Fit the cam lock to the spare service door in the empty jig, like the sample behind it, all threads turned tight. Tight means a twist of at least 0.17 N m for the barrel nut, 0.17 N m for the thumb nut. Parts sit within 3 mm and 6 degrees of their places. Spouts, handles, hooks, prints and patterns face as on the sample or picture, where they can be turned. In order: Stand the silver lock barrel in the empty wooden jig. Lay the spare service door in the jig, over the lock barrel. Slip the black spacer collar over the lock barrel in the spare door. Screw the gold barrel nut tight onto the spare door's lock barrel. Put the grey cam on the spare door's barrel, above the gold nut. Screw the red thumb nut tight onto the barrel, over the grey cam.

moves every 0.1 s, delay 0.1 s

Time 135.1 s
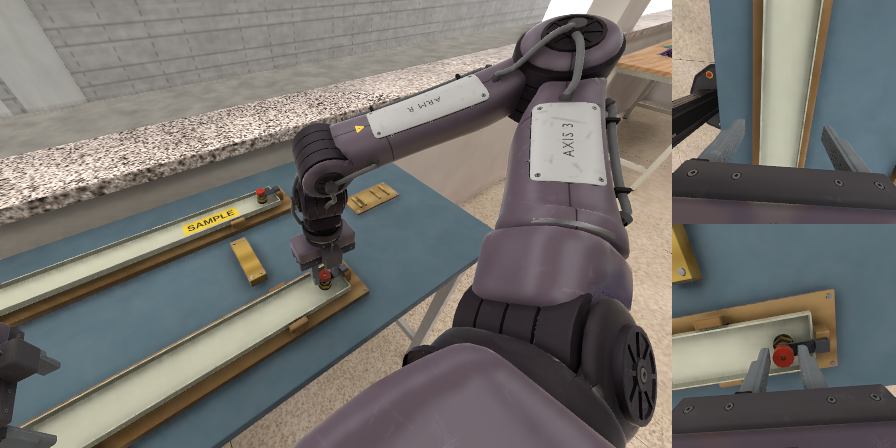C545 R496622331500600500581500559033e565524334 L407607271500600500444500583092e391519201

R500499499500447500500
R500499499500445500500e497496500
R501499499500445500500
R501500499500445500500
R501500499500445500500
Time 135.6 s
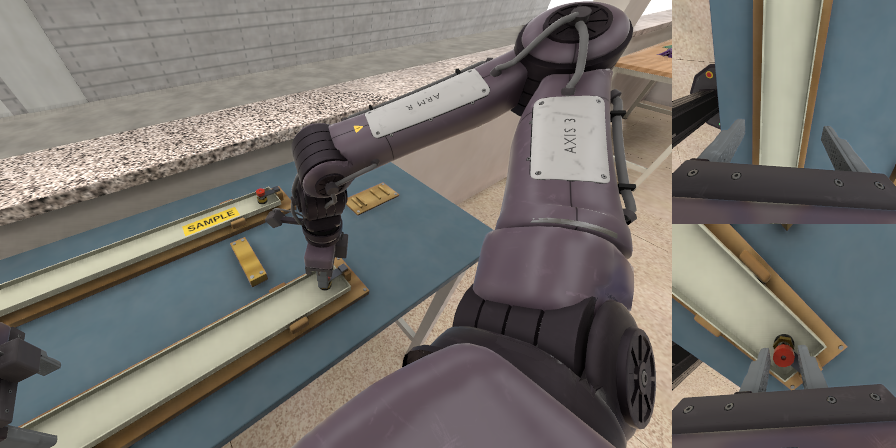C545 R496622332500600500502500600033e564522333 L407607271500600500444500583092e391520201

R501499499500445500500
R500499499500445500500
R500499498500445500500e496495499
R500499498500445501500
R501500499500445501500
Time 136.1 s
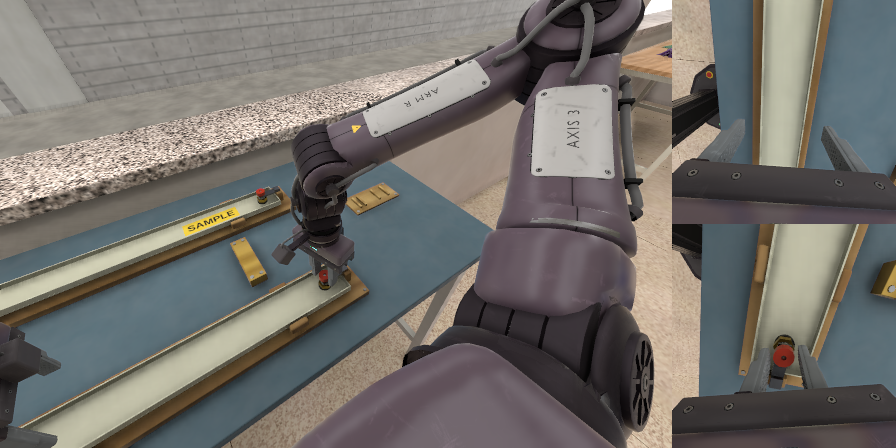C545 R496622331500600500409500542033e563518332 L407607271500600500444500583092e391520201

R501499499500445500500
R500499499501444500500
R500499499501445500500
R501499499500445500500e495494498
R501499499500445500500
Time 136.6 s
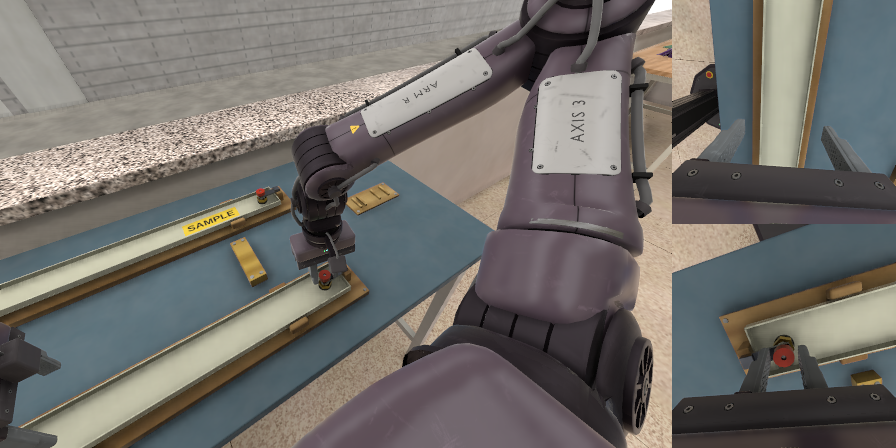C545 R496622331500600500412500452033e561514330 L407607271500600500444500583092e391520201

R501500499500445500500e496496498
R501500499500445500500e500503502
R500499499500445500500
R500499499500445500500e496497500
R500499499500445500500e499503502
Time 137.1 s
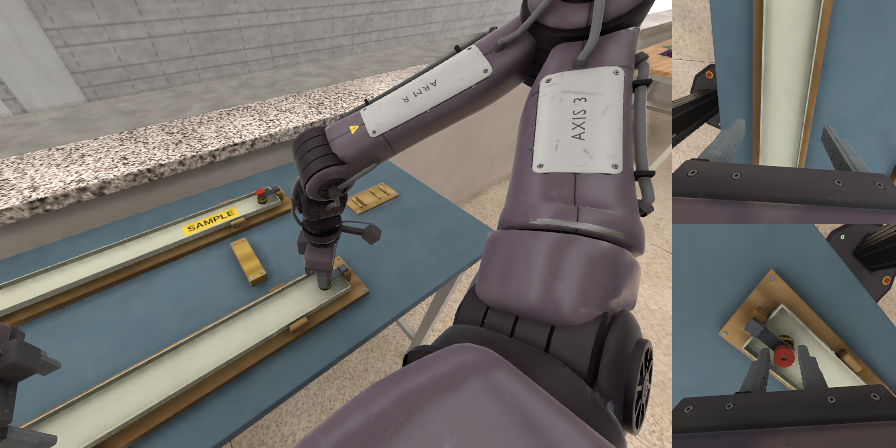C545 R496622331500600500508500400033e560512329 L407607271500600500444500583092e391520201

R501500499500445500500
R501499499500445500500
R500499499500445500500e499502502
R500499499500445500500
R501500499500445500500e497498500
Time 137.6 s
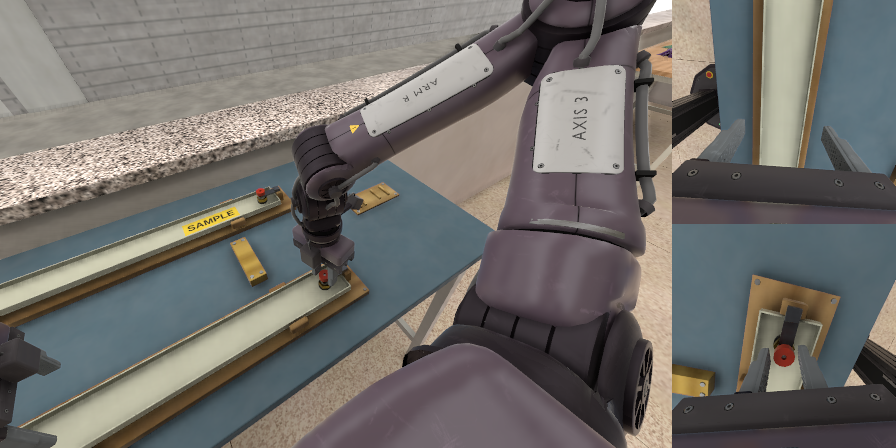C545 R496622332500600500590500457033e560512329 L407607271500600500444500583092e391519201

R501499499500447500467
R501500499500460500500
R500499499500476500500
R501499499500489500500
R501499499500500500500
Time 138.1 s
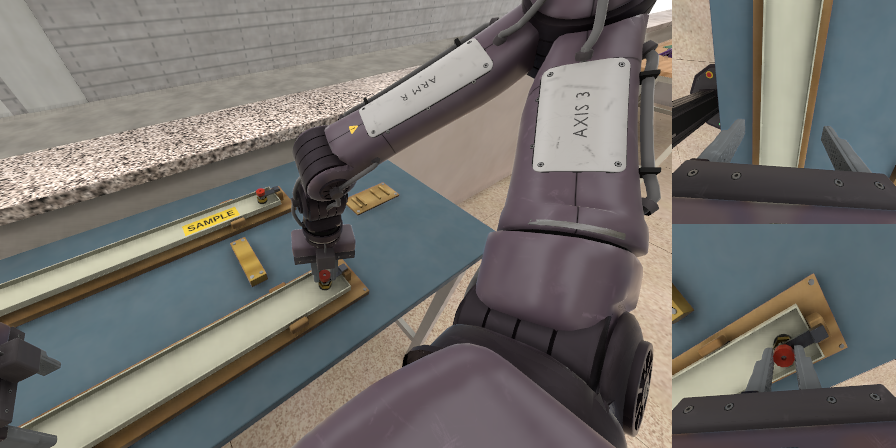C545 R497622331500600500598500518023e559510327 L407607271500600500444500583092e391520201

R501500499500522500500
R500500499500542500500
R500500499500551500500e502510507
R500500499500553500500
R501500499500553500500
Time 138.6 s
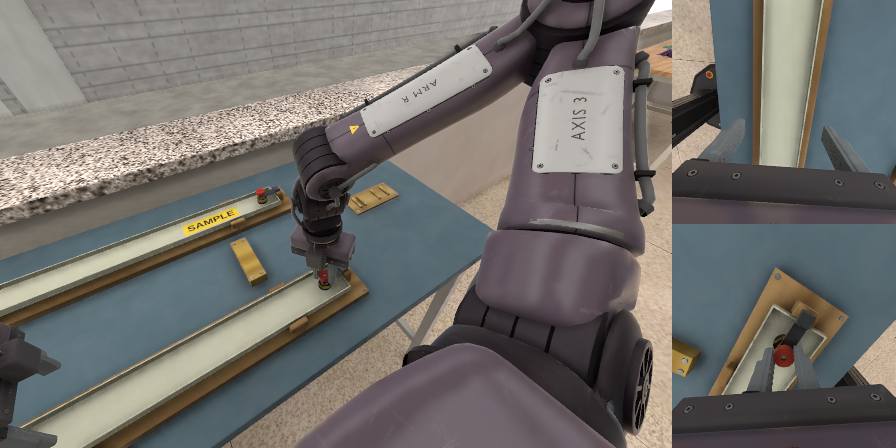C545 R496622331500600500586500449022e561513329 L407607271500600500444500583092e391520201

R501500499500552500500
R501500499500552500500e501510506
R501500499500553500500
R501500499500553500500
R501500499500553500500
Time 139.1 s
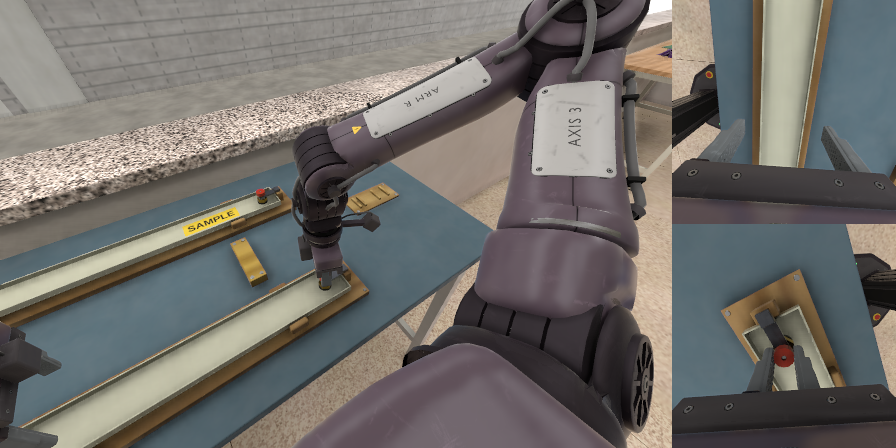C545 R496622331500600500504500400022e563518331 L407608271500600500444500583092e391520201

R500500499500553500500
R500500499500552500500e500509504
R501500499500552500500
R501500499500552500500
R500500499500553500500
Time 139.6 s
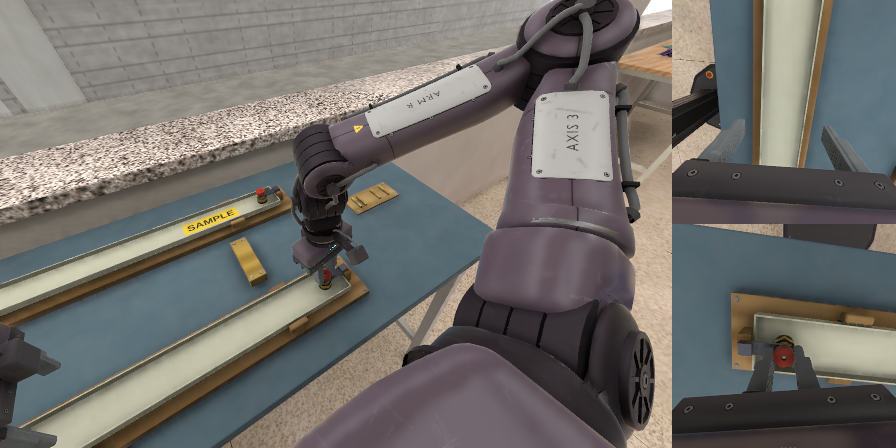C545 R497622332500600500418500443022e564521333 L407607271500600500444500583092e391519201

R500500499500553500500e499507504
R500500499500552500500
R500500499500553500500
R500500499500553500500
R501500499500552500500e500507504
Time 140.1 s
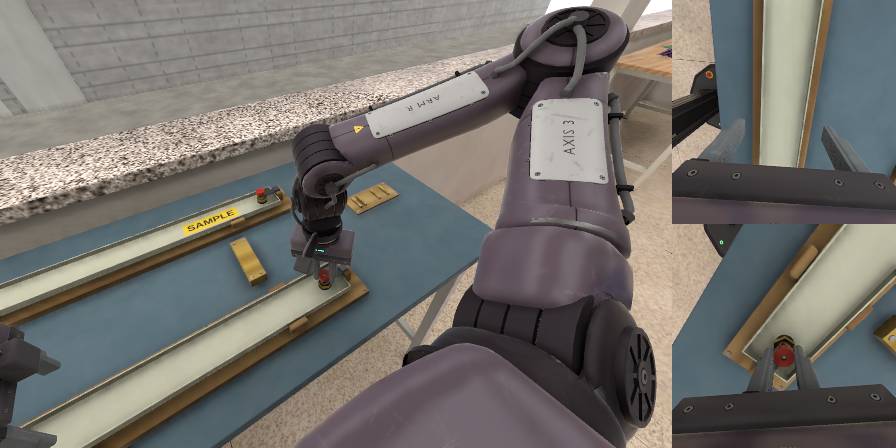C545 R496622332500600500408500538022e565524334 L407607271500600500444500583092e391519201

R501500499500552500500
R500500499500553500500e497498500
R500500499500553500500
R500500499500552500500
R500500499500553500500
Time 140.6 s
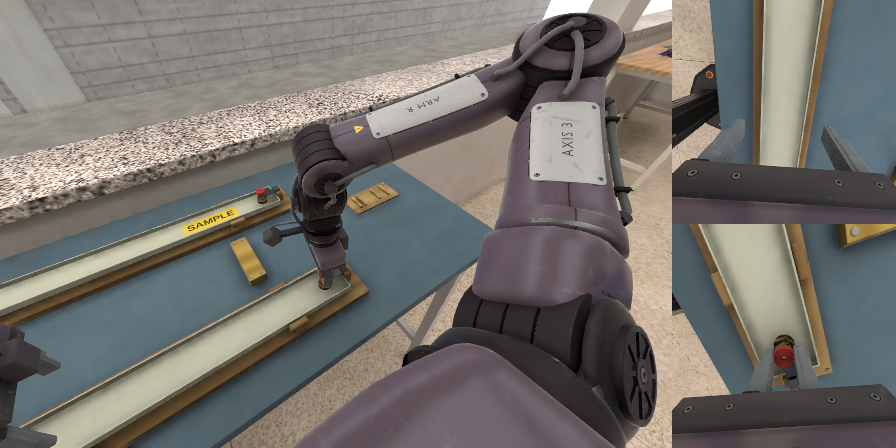C545 R496622332500600500481500598022e565525335 L407607271500600500444500583092e391519201

R500500499500553500500
R500500499500552500500e497496500
R501500499500552500500
R501500499500553500500
R501500499500549500500
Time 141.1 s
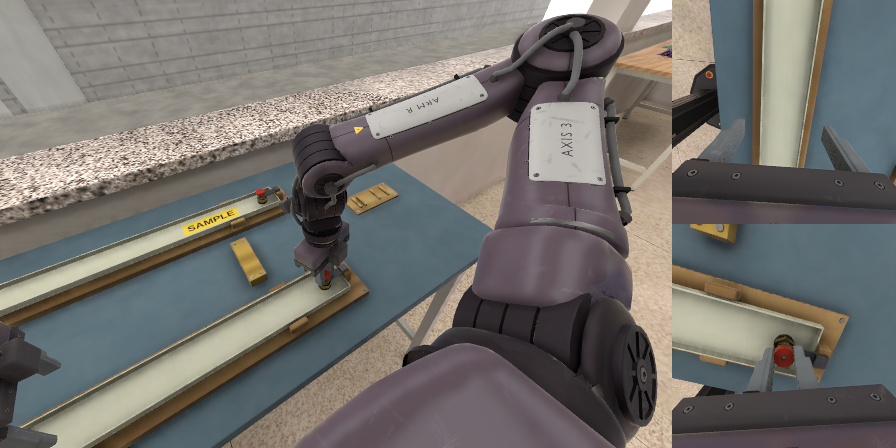C545 R496622332500600500565500576022e565525335 L407607271500600500444500583092e391520201

R501500499500531500500
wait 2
R501500499500500500500
R501500499500500500510
hold
R501499499
hold
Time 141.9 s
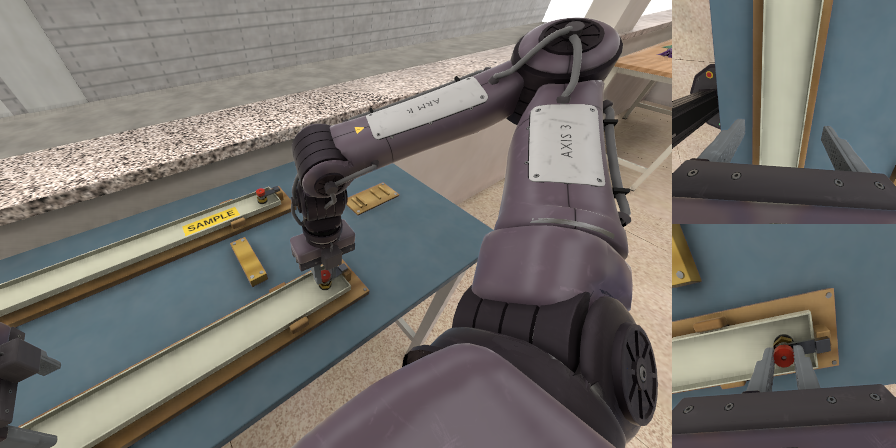C545 R497622332500600500589500547022e565526335 L407607271500600500444500583092e391520201

R500499499500496500500
R500499499500477500500
R500499499500456500500
R500499499500447500500
R501499498500445500500e497496499
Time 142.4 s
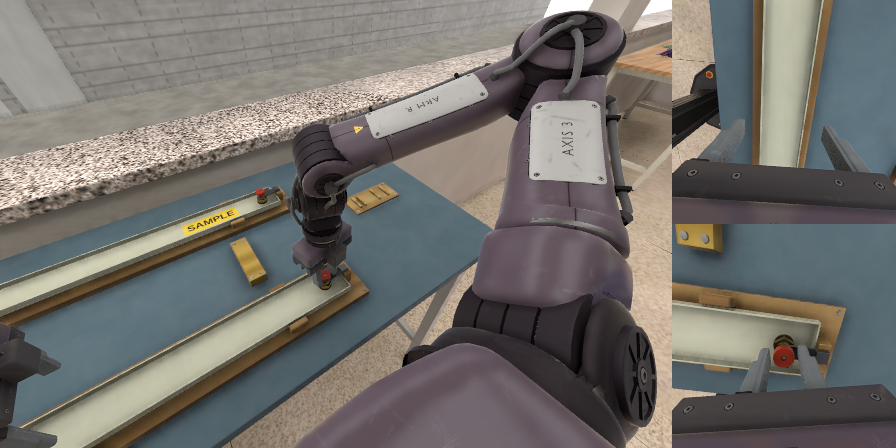C545 R496622332500600500551500586032e565523334 L407607271500600500444500583092e391520201

R501499498500445500500
R500499499500445500500
R500499499500444501500
R501499499500445501500
R501499499500445500500e495495499
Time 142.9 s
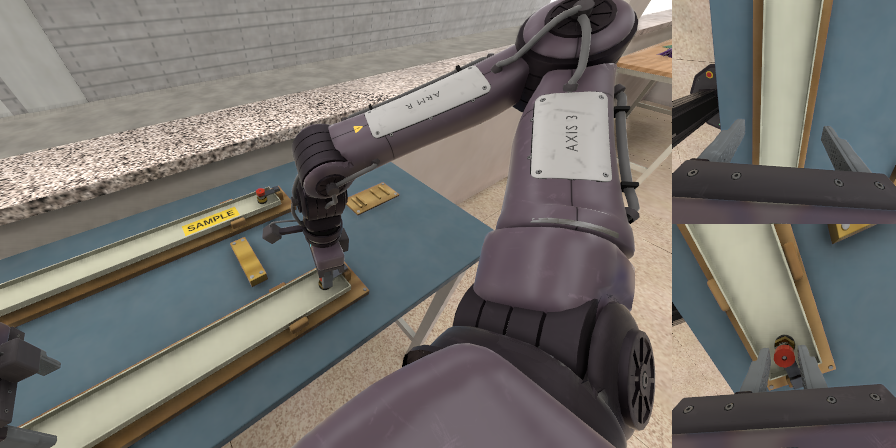C545 R496622331500600500451500587032e564520332 L407607271500600500444500583092e391519201

R501500499501445500500
R500500499501445500500
R500499499500445500500
R500499499500445500500
R500499499500445500500
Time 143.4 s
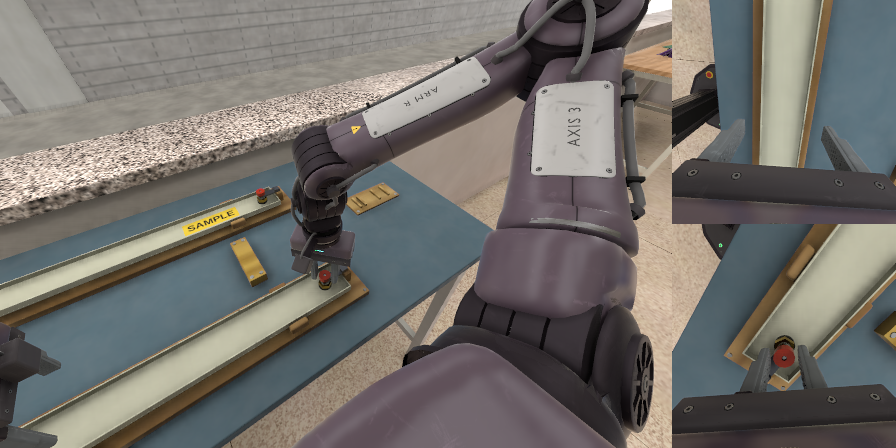C545 R496622332500600500400500502032e562516331 L407607271500600500444500583092e391520201

R501499499500445500500e495495498
R501499499500445500500
R501499499500445501500
R501500499500445500500
R501500499500445500500e497501502
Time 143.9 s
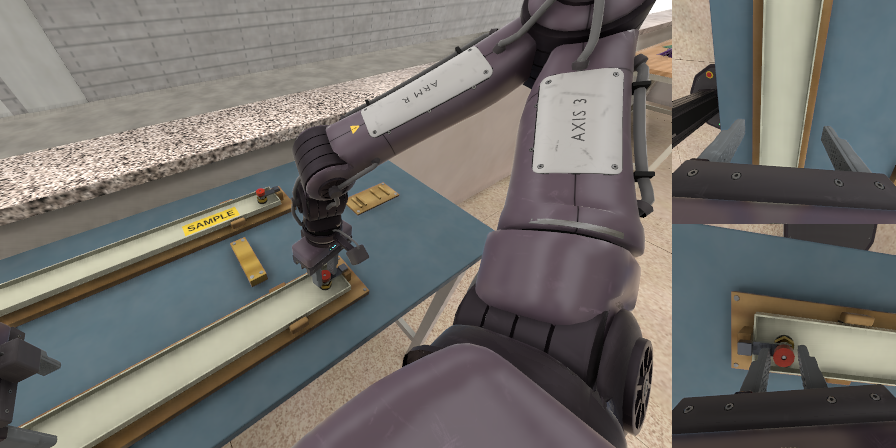C545 R496622332500600500448500414032e560512328 L407607271500600500444500583092e391519201

R500499499500445500500
R500499499500445500500e497498499
R501499499500445500500e499501501
R501499498500445500500e500504503
R500500499500445500500
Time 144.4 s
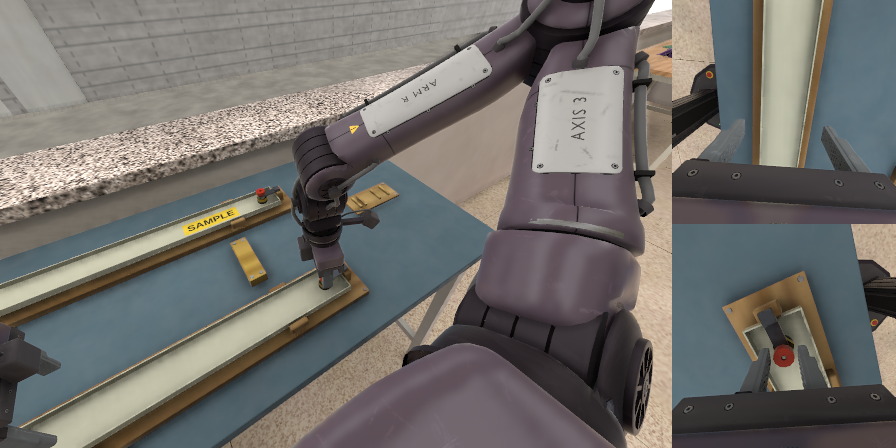C545 R496622331500600500548500412032e560513329 L407607271500600500444500583092e391520201

R500500499500445500500e498500501
R500499499500445500500e500503502
R501499499500445500500
R501499499500447500468
R501499499500460500500
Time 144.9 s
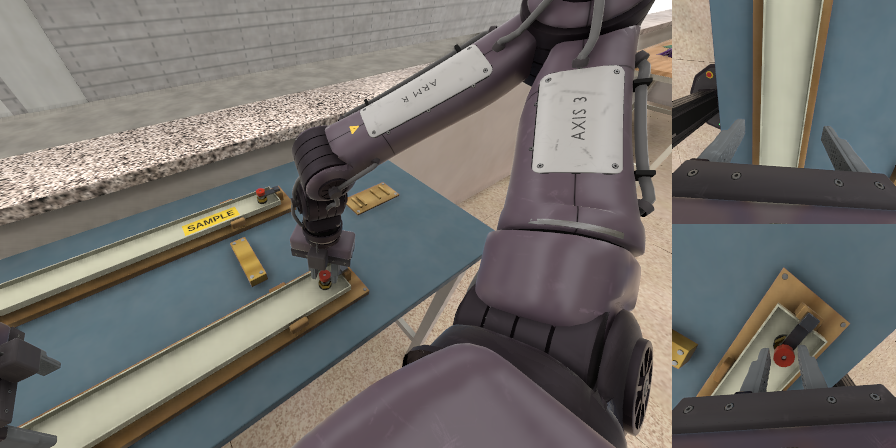C545 R496622331500600500600500496032e560511328 L407607271500600500444500583092e391519201

R501499499500476500500
R500499499500489500500
R500500499500500500500
R500500499500522500500
R501501499500543500500e502510507
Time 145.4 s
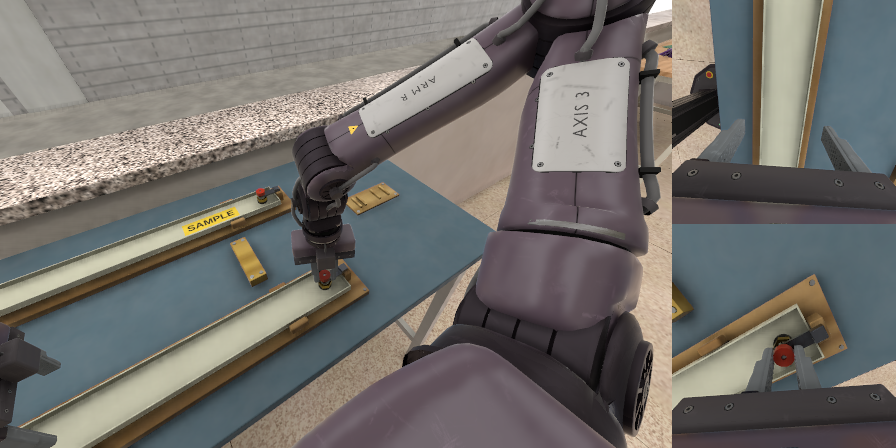C545 R496622331500600500600500505024e559510328 L407607271500600500444500583092e391519201

R501501499500551500500
R501501499500553500500
R501501499500553500500
R501501499500553500500e502510506
R501501499500553500500
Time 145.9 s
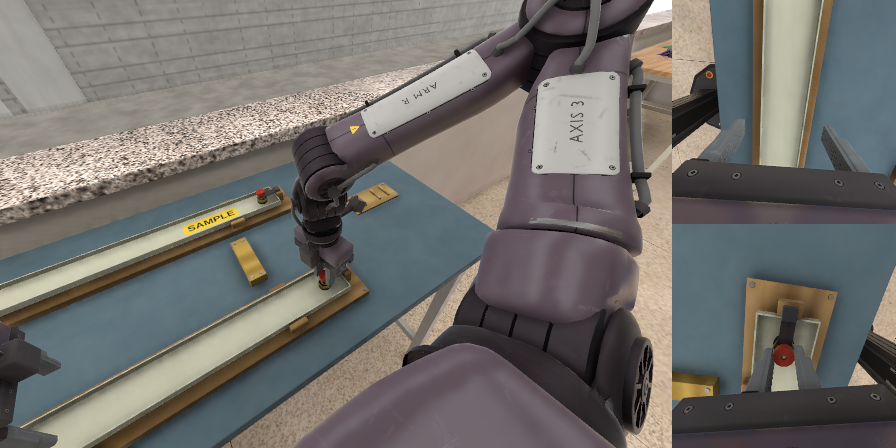C545 R496622332500600500559500420024e562515331 L407607271500600500444500583092e391520201

R501501499500553500500
R501501499500553500500
R501501499500553500500e502510505
R501501499500553500500
R501501499500553500500
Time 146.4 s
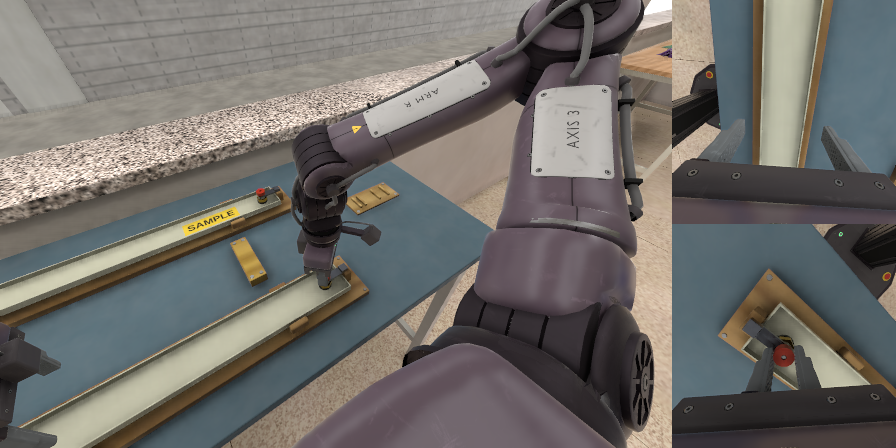C545 R496622332500600500465500406024e563519332 L407607271500600500444500583092e391519201

R501501499500553500500
R501501498500553500500
R501501498500553500500e501509505
R501501499500553500500
R501501499500553500500
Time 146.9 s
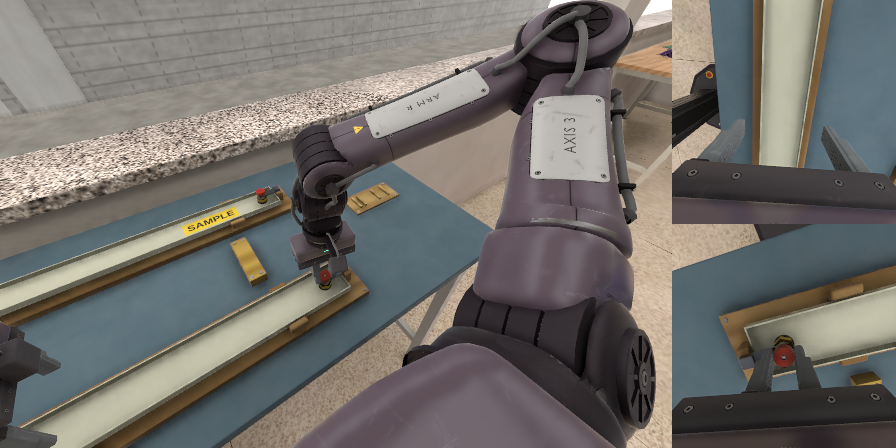C545 R496622332500600500402500479024e565523334 L407607271500600500444500583092e391520201

R501501499500553500500
R501501499500553500500
R501501499500553500500e500508504
R500501499500553500500e498503502
R500501499500554500500
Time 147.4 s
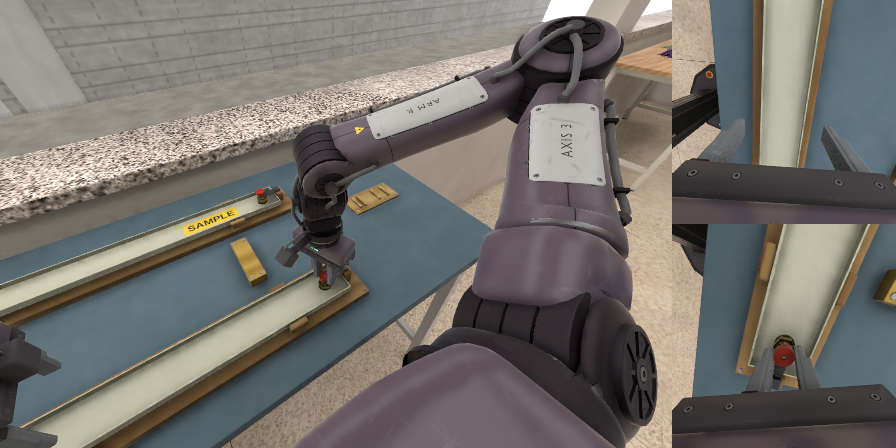C545 R496622332500600500429500570024e565525335 L407607271500600500444500583092e391520201

R500501499500553500500
R500501499500553500500
R501501499500553500500
R500501499500553500500e496496500
R500501499500553500500
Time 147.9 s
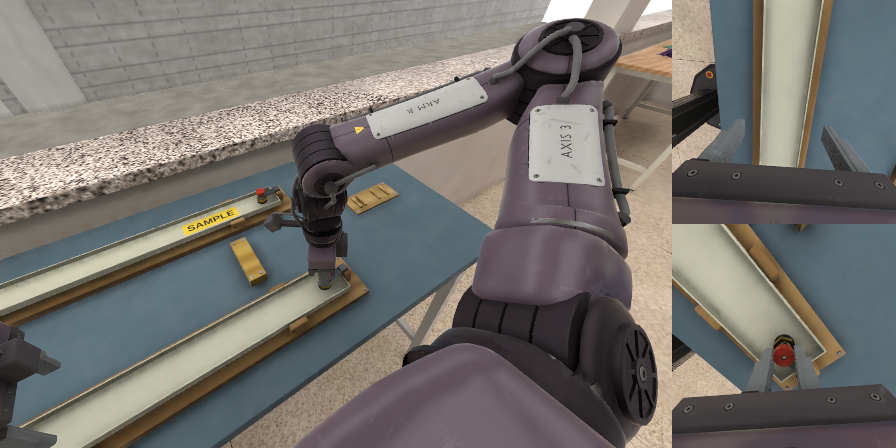C545 R496622332500600500521500598024e565525335 L407607271500600500444500583092e391520201

R501501499500553500500
R501501499500553500500
R501501499500549500500
R501501499500531500500
R501501499500511500500
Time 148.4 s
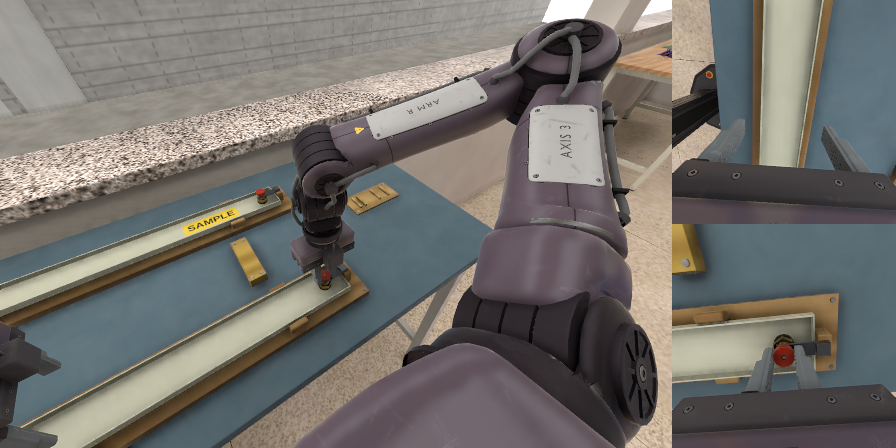C545 R496623331500600500588500548024e565526335 L407608271500600500444500583092e391520201

R501501499500502500500
hold
R501501499500500500510
R501500499500500500509
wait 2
R501499499500496500500
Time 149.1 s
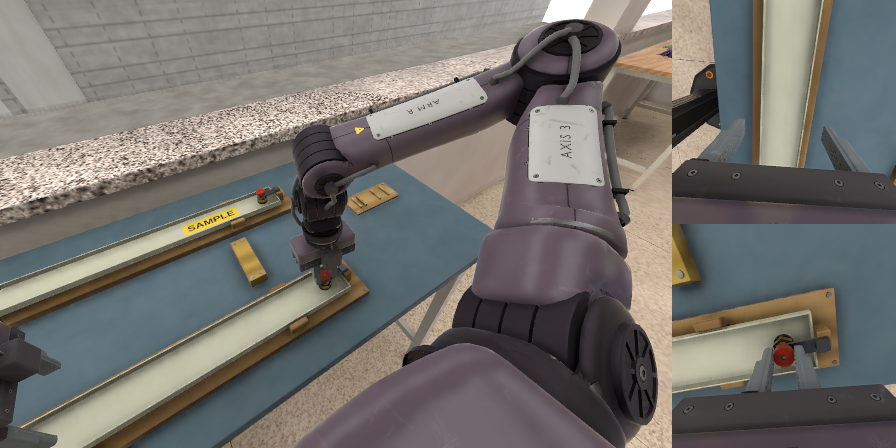C545 R497623331500600500589500546034e565526335 L407607271500600500444500583092e391520201

R500499499500477500500
R500499499500456500500
R500499499500446500500
R500499499500445500500e497497500
R501499499500445500500
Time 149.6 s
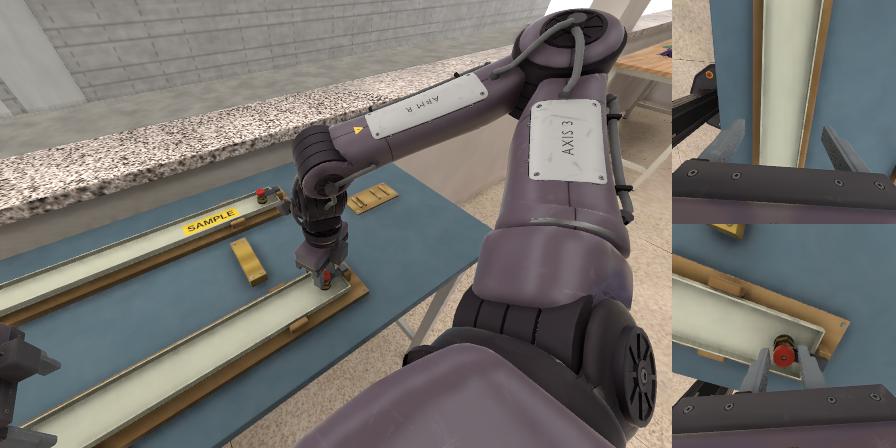C545 R496623331500600500542500591033e565524334 L407607271500600500444500583092e391520201

R501500499500445500500
R501500499500445500500
R500499499500445500500
R500499499500445500500
R500499499500445501500
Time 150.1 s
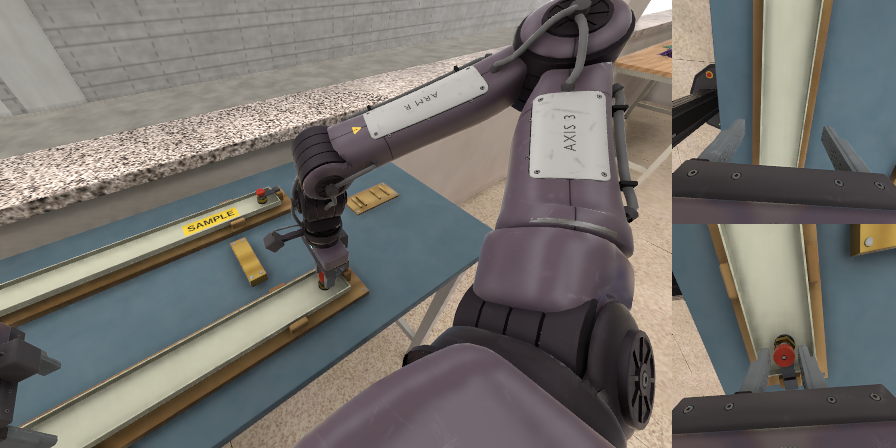C545 R496623331500600500443500582033e563521333 L407607271500600500444500583092e391520201

R501499499500445501500e498496498
R501499499500448500467
R501500499501463500500
R500499499501481500500
R500499498500493500500
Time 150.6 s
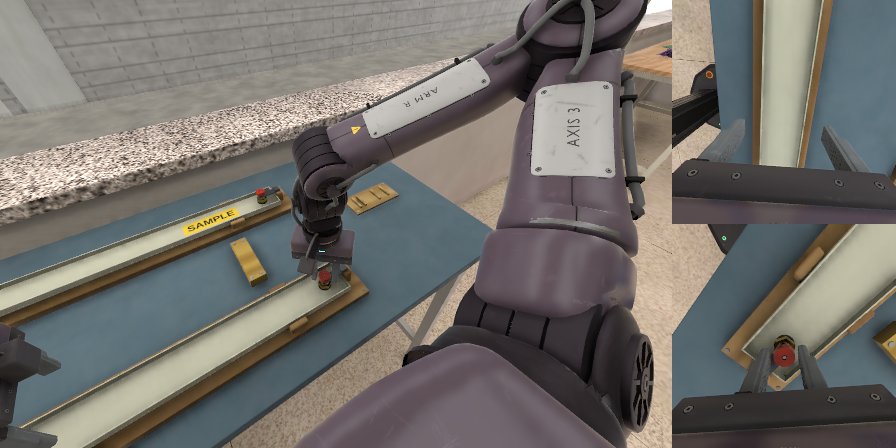C545 R496623332500600500400500509029e562517331 L407607271500600500444500583092e391520201

R501499499500501500500
R501500499500520500500
R501501499500538500500
R500501499500546500500
R500501499500548500500e501509505
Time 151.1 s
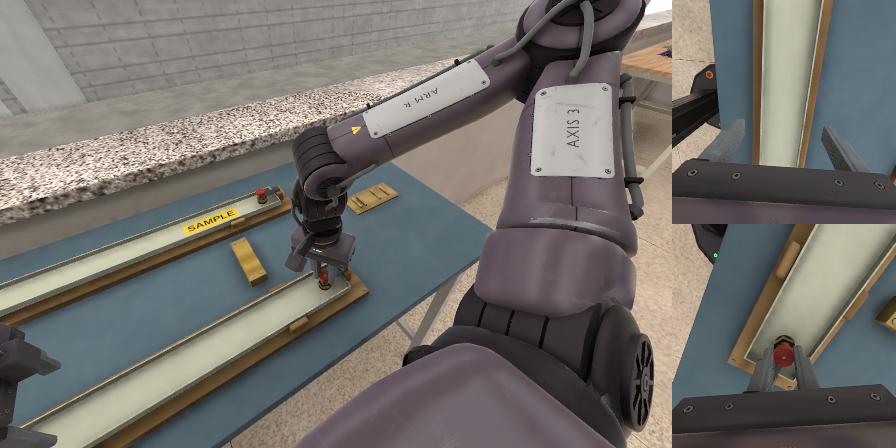C545 R496623332500600500414500551022e563518332 L407607271500600500444500583092e391520201

R501501499500548500500
R501501499500548500500
R501501499500548500500
R501501499500549500500
R501501499500549500500
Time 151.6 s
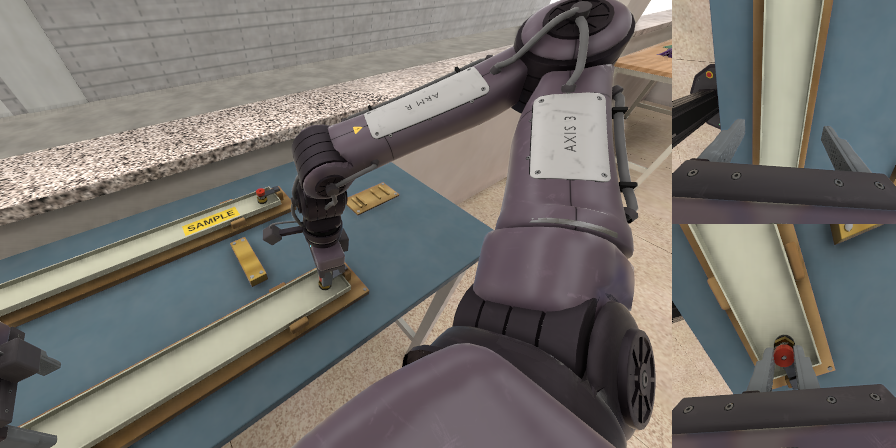C545 R496622332500600500486500599022e564522333 L407607271500600500444500583092e391520201

R501501499500546500500e500508504
R501501499500530500500
R500501499500513500500
hold
hold
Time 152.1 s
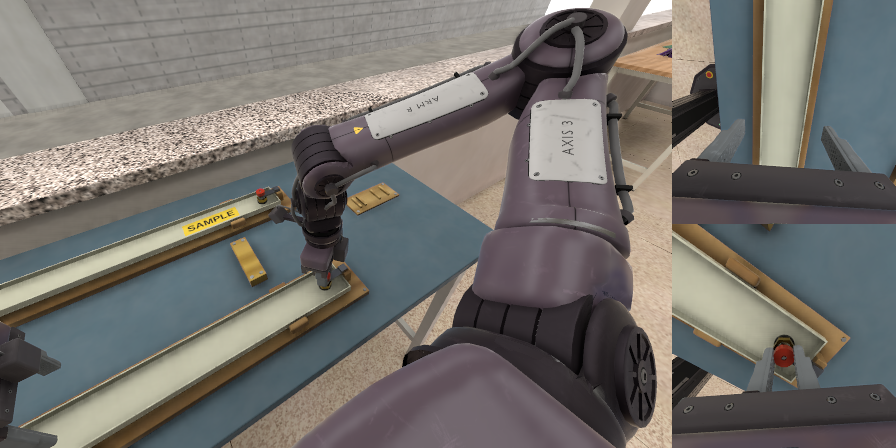C545 R496623331500600500528500596022e564524334 L407607271500600500444500583092e391520201

R501500499500502500520
hold
R501499499500502500500
R501498499
R501489499
R500477499
